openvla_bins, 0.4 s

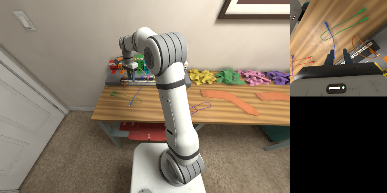R -95 -128 692, 5 77 64, -74 -40 54, 30. Base. Camera 578, 0 -65 -76

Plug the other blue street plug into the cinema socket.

128 175 117 52 56 145 69 128 128 128
